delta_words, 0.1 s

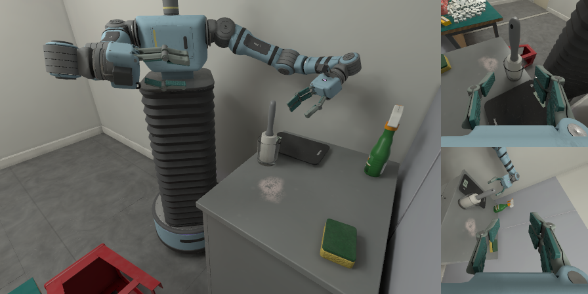R -95 104 523, 96 15 24, 23 -92 -31, 58. L 274 272 722, -75 58 -32, -40 -1 92, 76. Camera 458, -1 50 86, 100 1 0

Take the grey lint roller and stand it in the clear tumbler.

done
